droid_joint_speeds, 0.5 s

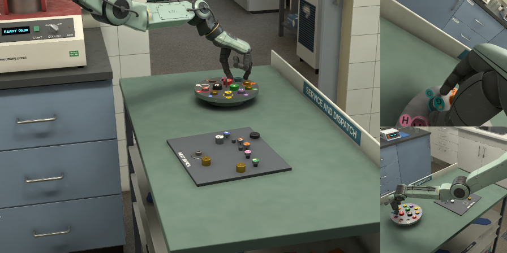R joints -26 46 38 -32 -57 55, 801 259 947, 5 -2 -100, 95 -31 5, 19, tips 20 30 149, 20 82 150, 8 54 81, -13 51 73. Torso joints 788. Base. Camera 75 -1654 1640, 25 88 -39, 96 -29 -3

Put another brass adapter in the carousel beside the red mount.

[0.05, -0.20, 0.62, 0.14, -0.34, -0.28, 0.85, 0.000, 0.000, 0.000, 0.000, 0.000, 0.000, 0.000, -0.001, 0.008, 0.000, -0.005, 0.010, 0.000, 0.000, 0.000, 0.000]
